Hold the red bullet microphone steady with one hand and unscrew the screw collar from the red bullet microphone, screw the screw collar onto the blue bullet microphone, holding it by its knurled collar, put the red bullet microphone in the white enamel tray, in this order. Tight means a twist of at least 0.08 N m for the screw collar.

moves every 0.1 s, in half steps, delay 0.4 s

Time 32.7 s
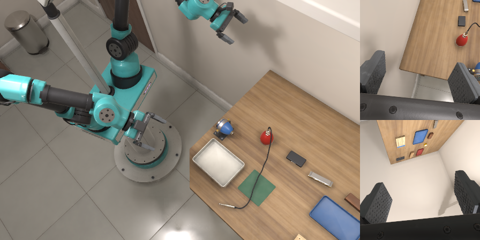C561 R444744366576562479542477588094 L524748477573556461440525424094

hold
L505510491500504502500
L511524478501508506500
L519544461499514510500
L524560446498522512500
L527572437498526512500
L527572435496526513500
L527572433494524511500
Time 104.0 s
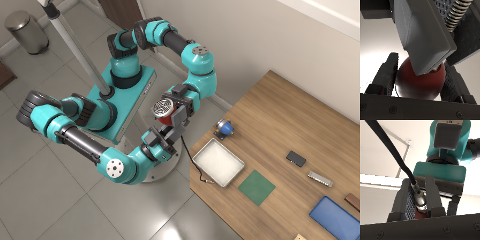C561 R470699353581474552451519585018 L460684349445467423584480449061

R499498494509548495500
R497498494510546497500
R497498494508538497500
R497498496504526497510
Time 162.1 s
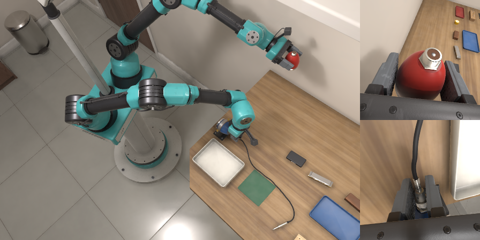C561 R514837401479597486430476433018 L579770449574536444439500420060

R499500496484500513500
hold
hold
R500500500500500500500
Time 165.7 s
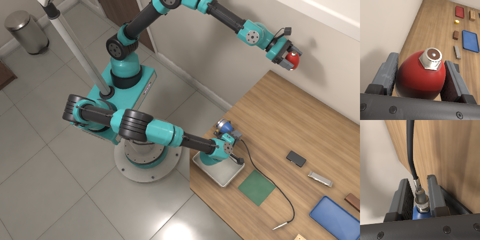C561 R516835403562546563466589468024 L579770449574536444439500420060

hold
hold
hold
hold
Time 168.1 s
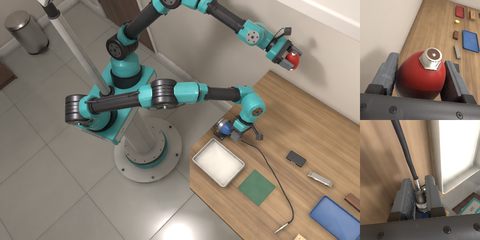C561 R513836400455581463442442443018 L579770449574536444439500420060

hold
hold
R500502502507500493500
R502502502523500476500
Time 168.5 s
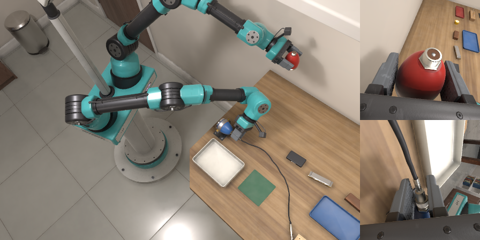C561 R513836400444567452452426454026 L579770449574536444439500420060

R502502502539500460500
R505504503551500448500
R505504507556502441500
R505500507560502439500
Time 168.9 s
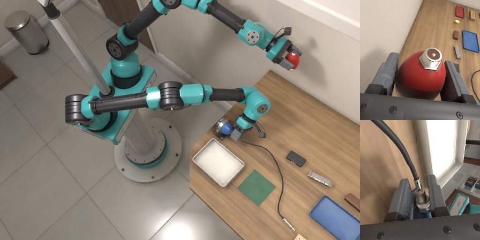C561 R513836400447571454448430451024 L579770449574536444439500420060

R505498507560500439500
R507498503554500444500
R507498503547500451500
R505498503546500453500
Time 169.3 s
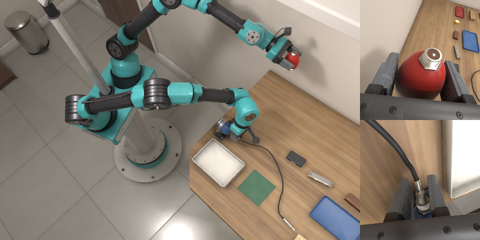C561 R514837401480597486429476433024 L579770449574536444439500420060

R503498504542500457500
R503498504537500462500
R503496504535500465500
R502496502535498465500
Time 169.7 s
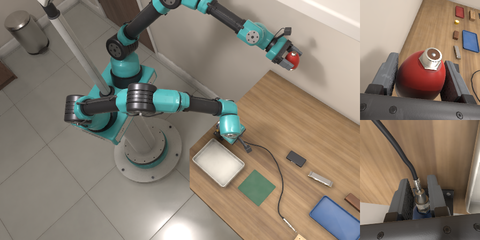C561 R515837402520595524431531435024 L579769449574536444439500420060

R504496501535498463500
R504496501537500462500
R504494501532500467500
R504496499523500476476
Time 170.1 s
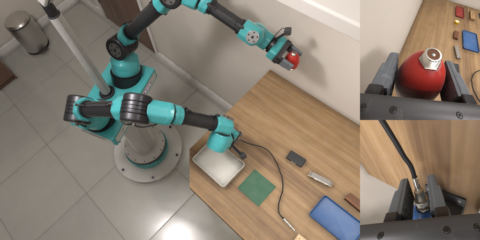C561 R516836403545576547445565448024 L579770449574536444439500420060

R502498500512498486500
hold
hold
hold
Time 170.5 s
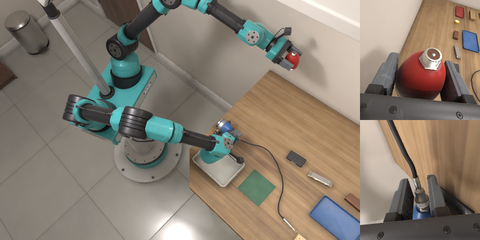C561 R516835403561550561463586466024 L579770449574536444439500420060

R500502498493500509500
R500504498479500523500
R498506498468500533500
R498506498467500535500
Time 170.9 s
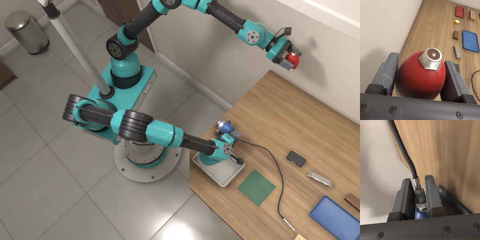C561 R516835403562546564467589468018 L579770449574536444439500420060

R498506498467500535500
R497506496465502535500
R497504496465502535500
R497504496465502537500
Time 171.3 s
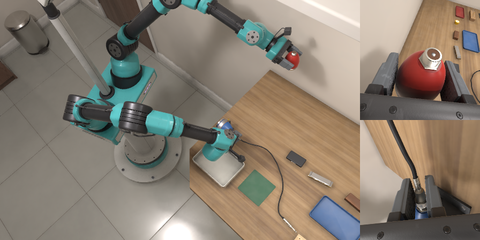C561 R516836403552566555452575454018 L579770449574536444439500420060

R497504496461502540500
R497504494454502547500
R495502493447502554500
R497502492445502554500
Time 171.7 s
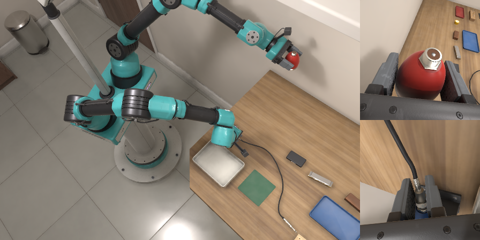C561 R515836402530589534436546438018 L579770449574536444439500420060

R497500492443502555500
R497498492443502555500
R497498492445502553500
R497498494452500545500
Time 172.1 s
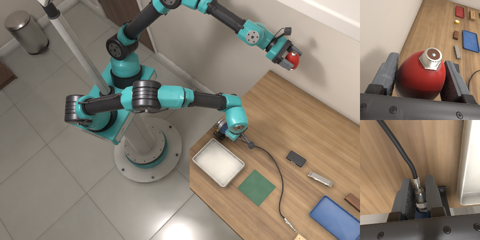C561 R514837401494600501428496431018 L579770449574536444439500420060

R499498494461500536500
R499498496473500524500
R499500496486500512500
R500500498
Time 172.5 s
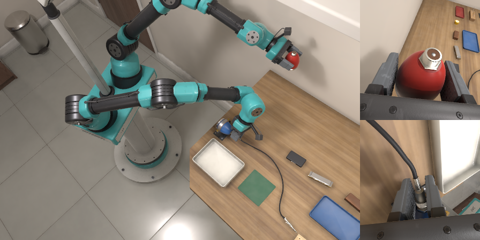C561 R513836400456582464441443443018 L579770449574536444439500420060

hold
R502500498498500500500
hold
hold
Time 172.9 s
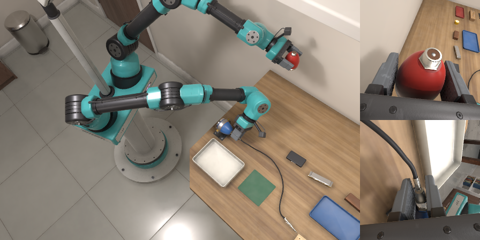C561 R513836400444567452451426453018 L579770449574536444439500420060

R500500500500500500500
hold
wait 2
R500500500500500500510
R500500500500500500506
